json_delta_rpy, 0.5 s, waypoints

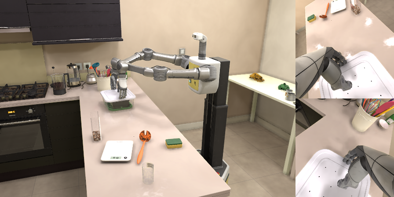R 794 -251 143, 6 46 -89, 9 -89 -45, 62, tips 12 11 134, 25 89 135, 6 89 135, -12 91 131. L 767 -41 143, 18 -43 -89, 15 -88 45, 61, tips 12 -11 134, 25 -89 135, 7 -88 135, -11 -90 131. Base. Camera 980 1879 791, -22 -92 -34, -97 24 -2

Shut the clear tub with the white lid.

{"right": {"position": {"x": 2.2, "y": -6.5, "z": 24.1}, "rotation": {"roll": 1.1, "pitch": 0.8, "yaw": -0.1}, "grip": 0.69, "thumb": {"thumb_x": 0.2, "thumb_y": 0.7, "thumb_z": 0.0}, "index": {"index_x": 0.0, "index_y": 9.0, "index_z": 0.0}, "middle": {"middle_x": 0.0, "middle_y": 10.0, "middle_z": 2.0}, "ring": {"ring_x": 0.2, "ring_y": 2.8, "ring_z": 0.1}}, "left": {"position": {"x": 1.0, "y": 5.0, "z": 24.8}, "rotation": {"roll": -0.9, "pitch": 0.3, "yaw": 0.3}, "grip": 0.72, "thumb": {"thumb_x": 0.1, "thumb_y": -0.3, "thumb_z": 0.0}, "index": {"index_x": 0.0, "index_y": -13.1, "index_z": 0.1}, "middle": {"middle_x": -1.1, "middle_y": -14.1, "middle_z": 1.4}, "ring": {"ring_x": -1.0, "ring_y": -5.4, "ring_z": 0.4}}, "base": {"forward": -0.1, "left": 0.0, "turn_left": 0.0}}
